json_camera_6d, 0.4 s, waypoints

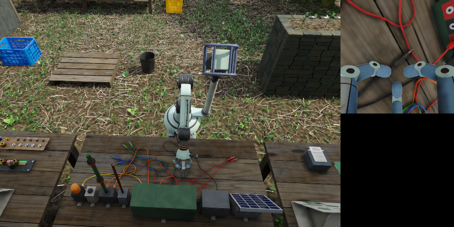R 82 367 1468, -2 96 28, -87 12 -47, 25, tips 0 -20 133, 18 10 132, -18 10 132. Base. Camera 1359, 0 -67 -74
{"arm": {"position": [0.082, 0.367, 1.468], "rotation": [0.488, 0.253, -0.835, -0.873, 0.121, -0.473], "gripper": 0.025, "thumb": [0.000, -0.020, 0.133], "index": [0.018, 0.010, 0.132], "middle": [-0.018, 0.010, 0.132]}, "base": [0.000, 0.000, 0.000]}

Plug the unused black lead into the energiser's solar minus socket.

{"arm": {"position": [0.089, 0.397, 1.458], "rotation": [0.493, 0.244, -0.835, -0.870, 0.132, -0.475], "gripper": 0.018, "thumb": [0.000, -0.017, 0.131], "index": [0.014, 0.009, 0.131], "middle": [-0.014, 0.008, 0.131]}, "base": [0.000, 0.000, 0.000]}
